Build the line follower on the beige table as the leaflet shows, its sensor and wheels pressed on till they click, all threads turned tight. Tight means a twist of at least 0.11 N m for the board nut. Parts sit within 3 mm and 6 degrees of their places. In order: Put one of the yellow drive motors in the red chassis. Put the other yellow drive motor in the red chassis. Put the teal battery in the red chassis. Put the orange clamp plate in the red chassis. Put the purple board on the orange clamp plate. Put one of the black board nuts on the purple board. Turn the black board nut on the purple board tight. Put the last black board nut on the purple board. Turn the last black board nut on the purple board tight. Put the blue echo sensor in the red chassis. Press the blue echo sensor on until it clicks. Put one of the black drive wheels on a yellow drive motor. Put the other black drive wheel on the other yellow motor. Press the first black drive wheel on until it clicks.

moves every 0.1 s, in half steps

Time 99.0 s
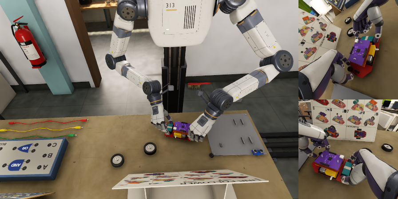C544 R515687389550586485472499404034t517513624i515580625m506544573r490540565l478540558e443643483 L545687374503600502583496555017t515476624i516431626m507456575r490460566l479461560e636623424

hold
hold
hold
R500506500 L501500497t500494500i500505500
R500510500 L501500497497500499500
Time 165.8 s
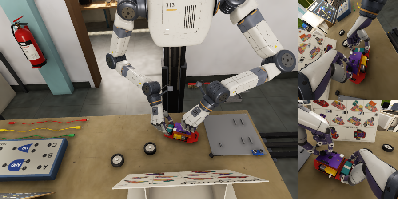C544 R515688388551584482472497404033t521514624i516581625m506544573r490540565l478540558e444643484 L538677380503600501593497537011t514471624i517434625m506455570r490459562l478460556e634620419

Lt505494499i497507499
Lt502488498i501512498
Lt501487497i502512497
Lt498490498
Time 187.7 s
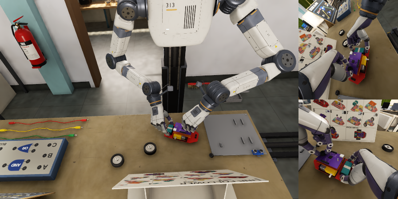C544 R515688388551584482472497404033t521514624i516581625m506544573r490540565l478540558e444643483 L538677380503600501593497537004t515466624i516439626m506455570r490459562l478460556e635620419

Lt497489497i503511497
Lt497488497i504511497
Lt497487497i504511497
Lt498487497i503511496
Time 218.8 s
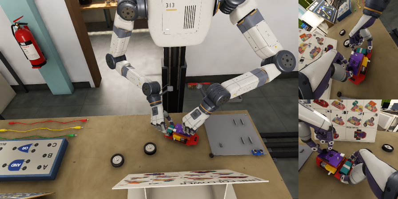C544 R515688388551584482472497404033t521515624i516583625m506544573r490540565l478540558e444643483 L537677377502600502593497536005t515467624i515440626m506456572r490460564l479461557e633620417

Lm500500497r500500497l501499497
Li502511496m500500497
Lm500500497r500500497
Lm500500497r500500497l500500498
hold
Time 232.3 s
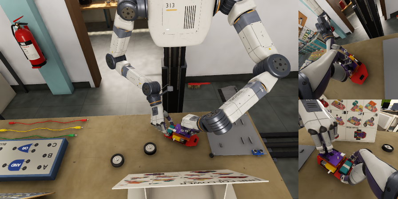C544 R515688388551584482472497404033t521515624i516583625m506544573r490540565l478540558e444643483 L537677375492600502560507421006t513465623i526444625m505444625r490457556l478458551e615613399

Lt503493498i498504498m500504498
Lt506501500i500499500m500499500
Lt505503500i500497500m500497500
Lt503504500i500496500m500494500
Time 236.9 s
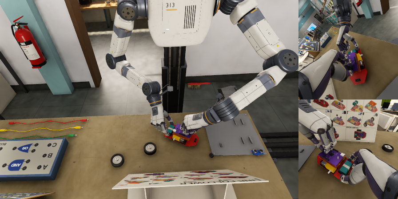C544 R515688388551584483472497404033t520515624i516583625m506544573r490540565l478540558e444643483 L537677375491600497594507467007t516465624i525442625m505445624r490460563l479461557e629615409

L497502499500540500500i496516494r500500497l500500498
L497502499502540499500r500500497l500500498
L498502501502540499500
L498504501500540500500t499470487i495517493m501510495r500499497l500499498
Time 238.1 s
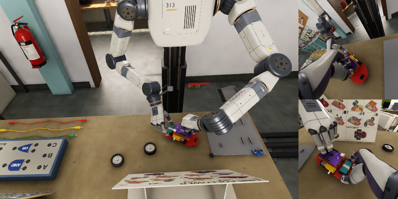C544 R515688388551584483472498404033t520515624i516582625m506544573r490540565l478540558e443643483 L537677375491600503561508421005t522464624i523440626m505448623r490458556l478458551e616612399

hold
Lt488472487r500499499
hold
hold
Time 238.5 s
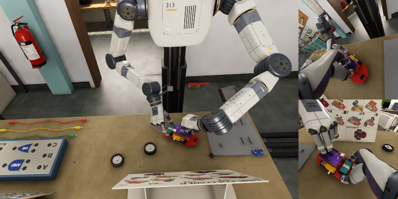C544 R515688388551584483472498404033t520515624i516582625m506544573r490540565l478540558e443643483 L537677375491600503561508421005t521464624i524440626m505448624r490457556l478458551e615612399

Lt487472486i497519492m500506497
hold
Lt486471486i496520491m500505497
Lt502476490i495522491m500506497
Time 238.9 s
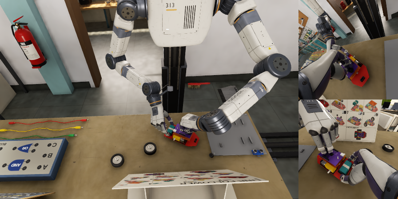C544 R515688388551584483472497404033t520515624i516583625m506544573r490540565l478540558e443643483 L536678376491600503561508421000t503448617i522449623m506445625r490457556l478458551e615613399

Lt514485494i497513495m500512493
Lt514487495i499506498
Lt513487494i498505498m498516492
Lm496516492
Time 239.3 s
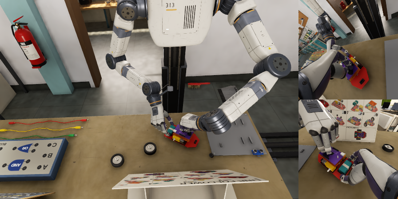C544 R515688388551584483472497404033t521515624i516583625m506544573r490540565l478540558e444643483 L536677376491600503561508421000t508446617i522453622m510443626r490457556l478458551e615613399

L505500493t509496499i499500500m496512494r500501502l500501501
L505500493t507513504i501490502m497502497r500502506l501502505
L505494493t504524507i502484503m496493499r500501506
L503490494t504525507i502484503m497492499r500502508
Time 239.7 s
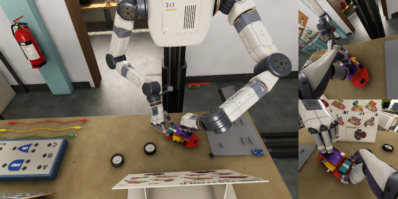C544 R515688388551584483472497404033t521515624i516583625m506544573r490540565l478540558e444643483 L536676376490599503561508421000t510452619i524442625m507439625r490459561l479460555e616612399

L506488494t506526507r500501505l500500502
L506490494t507524505r500501503l500500502
L504494495t506518503r500500502
Lt501504501l500500502
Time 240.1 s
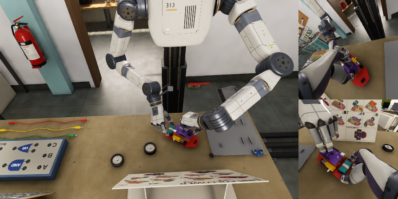C544 R515688388551584483472497404033t520515624i516583625m506544573r490540565l478540558e444643483 L537674375491600503561508421028t517478625i524435626m507434625r490460565l478460557e616611399

Lt499496500
Lt498493499
Ll500501501
hold
hold
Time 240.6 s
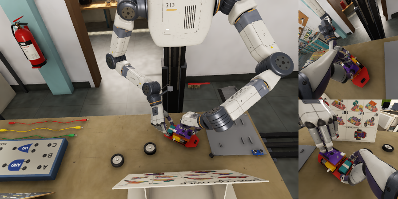C544 R515688388551584483472497404033t520515624i516583625m506544573r490540565l478540558e444643483 L537674375491600503561508421023t515473624i524435626m507434625r490460566l478461559e617611399

L499486498500492500500t500501500i500499500m500499500l501500500
L501476497500480500500
L500476496498462501500
L503486496497448502500
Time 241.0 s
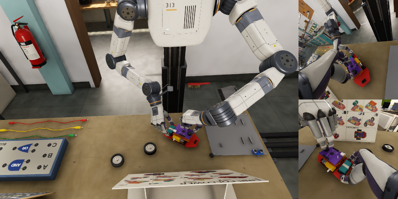C544 R515688388551584483472497404033t520515624i516583625m506544573r490540565l478540558e444643483 L537670375491600500574507433025t515473624i524434626m507433625r490460566l479461559e621611400

L503494496495442503500
L502500495496440505500e555500536
L500510496496440505500
L500516496497444502500
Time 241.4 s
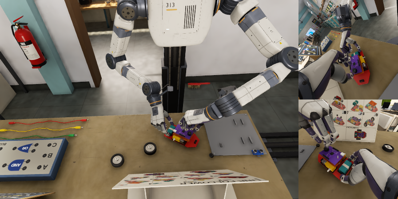C544 R515688388551584483472497404033t520515624i516583625m506544573r490540565l478540558e444643483 L537670374490599493594507468025t515473624i524434626m507433625r490460566l479461559e631611407

L499526498498460501500
L498530497498476501500
L499524498498490501500
hold
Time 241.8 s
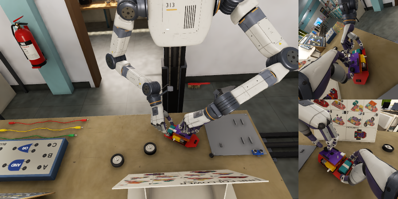C544 R515688388551584483472497404033t520515624i516583625m506544573r490540565l478540558e444643483 L537675374491599491598507482025t515473624i524434626m507433625r490460566l479461559e633613411

hold
hold
L501508497
L501514497500498500500
L499518498
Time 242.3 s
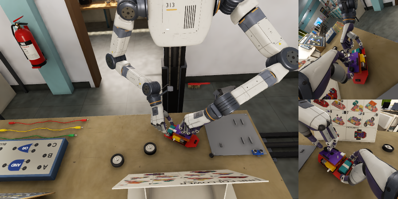C544 R515688388551584483472497404033t520515624i516583625m506544573r490540565l478540558e444643483 L537676374491599490598507483025t515473624i524434626m507433625r490460566l479461559e633614411

L499516498499498498500
L499512498
L501510497
Li499499500
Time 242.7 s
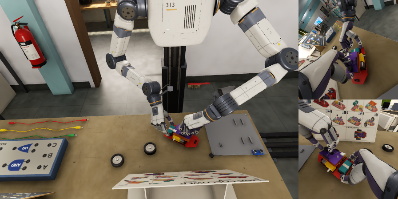C544 R515688388551584483472497404033t521515624i516583625m506544573r490540565l478540558e444643483 L537677374491599490598507484025t515473624i524434626m507433625r490460566l479461559e633615412

hold
Li499498500m499500500
hold
Li500498500
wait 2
Lt500495500i501502501m500504501
L502506495
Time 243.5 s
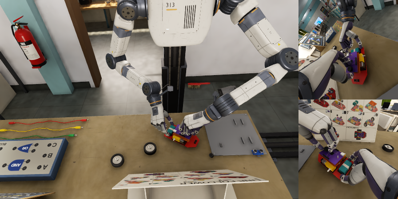C544 R515688388551584483472497404033t521515624i516583625m506544573r490540565l478540558e444643483 L537677374491599490598507483022t515471624i524434625m506435625r490460566l479461559e633615412

Lt500495500i500503500m500504500
Lt500496500i500505500m500506500
Lt500498500i500506500m500506500
Lt500501500m500505500
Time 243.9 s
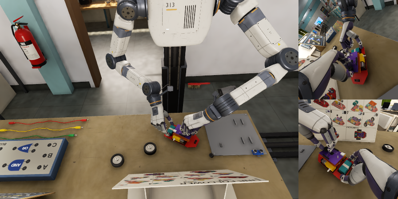C544 R515688388551584483472497404033t521515624i516583625m506544573r490540565l478540558e444643483 L537677374491599490598507484015t515469625i524436626m506442626r490460566l479461559e633615412

Li499508499m500506499
L503508498499504498500i499509499m500501499
L505508497499516498500
L505508497501530497500i500507500
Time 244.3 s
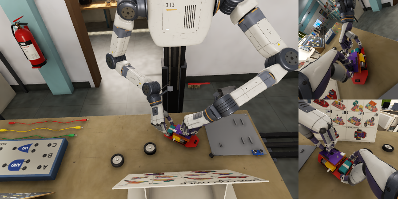C544 R515688388551584483472497404033t521515624i516583625m506544573r490540565l478540558e444643483 L537677374490599490597508477013t516470625i524441626m506443625r490460566l479461559e633615411

L504510495501538497500t500492498i499505498m500504498r500500499
L505510497501540497500t501481494i498510496m500510496r500500497l500500498
L505510497499540498500t503471489i497515493m499514494
L505508497499540498500t503470487i497517492m499513493r500500497l501500497
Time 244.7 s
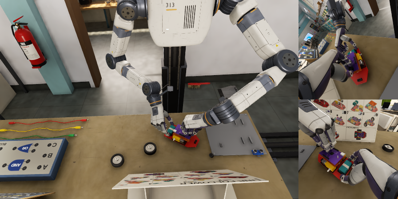C544 R515688388551584483472497404033t521515624i516583625m506544573r490540565l478540558e444643483 L537677373488599493588507453008t516467624i525442626m506446624r490460564l479461558e628614407

L503508498501540497500i496518492m499513493r500500497
L503508498501540497500r500500497l501500498
L504508500501540497500t500472488r500500497l500500498
L504508500499542498500m499511495r500500497l500500498e467490475
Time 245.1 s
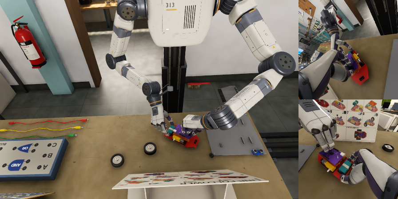C544 R515688388551584483472497404033t521515624i516583625m506544573r490540565l478540558e444643483 L536677373487599496573507432007t520466624i524441626m506448623r491460561l479460555e622614403

L506508499501542497500
L506508499501538497500t496472488i496520492m499508496r500499497l500499498
L506508499502526499500
Lt494472488i497522491m499502499l500499498
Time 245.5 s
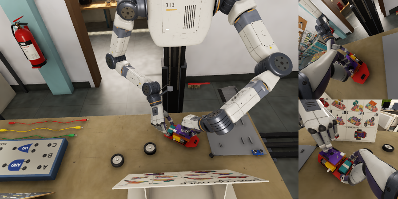C544 R515688388551584483472497404033t520515624i516583625m506544573r490540565l478540558e444643483 L537677373486599499557507418005t520465624i521439626m506452622r491459558l479460553e616612399

Li499523490r499499499
hold
Li494520491r499499499l500499499
Lt503473488i491514495m500508497r500499499
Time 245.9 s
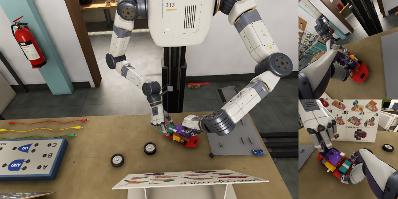C544 R515688388551584483472498404033t520515624i516583625m506544573r490540565l478540558e444643483 L537677373486599499556507418000t515462623i529445625m505453621r490459557l479459552e616612399

hold
Li493519493r500498499
hold
hold
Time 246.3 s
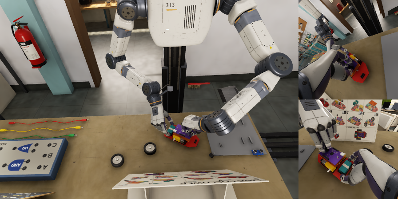C544 R515688388551584483472498404033t520515624i516583625m506544573r490540565l478540558e443643483 L537677373486599499556507417000t517462623i528441627m505454622r490457556l478458551e616612399

hold
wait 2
L499502498500500500500
hold
L499502498
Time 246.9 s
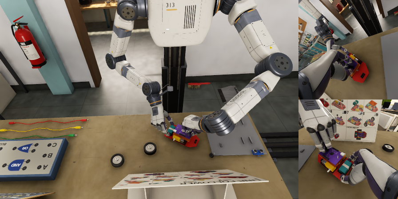C544 R515688388551584483472498404033t520515624i516583625m506544573r490540565l478540558e443643483 L537677373486599499555507417000t517461623i528440627m505453623r490457556l478458551e616612399

hold
L499502498500500500500
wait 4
L500504500t500487495i496511497m500504497
L499508503499498498500t500501500i500501500m500501500
L500510504t500502500i500498500m500498500
Lt500504500i500495500m500495501
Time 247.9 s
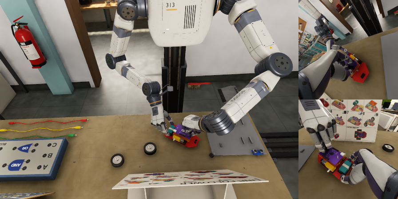C544 R515688388551584483472498404033t520515624i516583625m506544573r490540565l478540558e443643483 L537677373486599499556507417002t518464624i528441627m505454622r490457556l478458551e616612399

L499510503t499509500i498489499m500485501r500501502l500501501
L499510503t498511500i498488499m501478502r500504504l501503503
Lt498506501i495490499m501476504r500501505l500502505
Li496496499m502478505r500501503
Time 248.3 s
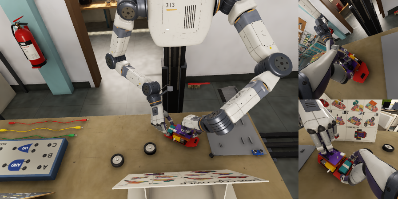C544 R515688388551584483472498404034t520515624i516583625m506544573r490540565l478540558e443643483 L537677373487599499556507417022t516473624i526432625m505440622r490459558l479460553e616612399

Li496497500m501495502r500499505l500500502
Li498499500m500504500l501500502
Li499500500m500507500
L501502497i499501501r500500502
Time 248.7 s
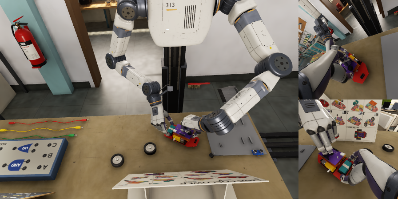C544 R515688388551584483472498404034t520515624i516583625m506544573r490540565l478540558e443643483 L537678374487599499556507417026t515473624i522431624m506432625r490459564l479461557e616612399

L501500497i499502501l500500502
L500498496r500501501
Li500502500r500501501l500500502
Li502502500
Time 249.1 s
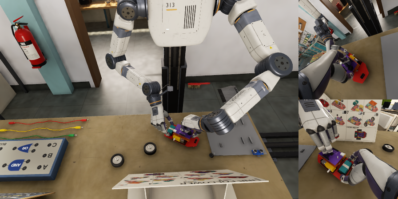C544 R515688388551584483472498404034t520515624i516583625m506544573r490540565l478540558e443643483 L537677373487599499556506417024t515473625i521433625m507434625r490459565l479461559e616612399

hold
Li502501500
hold
hold
L500502500502478499500m500499500
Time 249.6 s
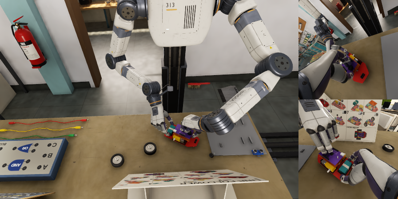C544 R515688388551584483472498404034t520515624i516583625m506544573r490540565l478540558e443643483 L537677373487599499556506417023t515473625i523434625m507434625r490460566l479461559e616612399

L500502500503454498500
L501502502503440498500
L500500500503438498500
L500500500503440498500
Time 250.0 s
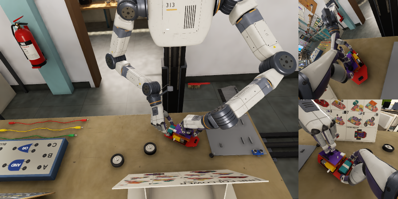C544 R515688388551584483472498404034t520515624i516583625m506544573r490540565l478540558e443643483 L537677374489599497581507442024t515473625i524434625m507433625r490460566l479461559e624614404

L499500498503440498500e544498528
L499500498502440499500
L500502500502444499500
L501502502503462501500
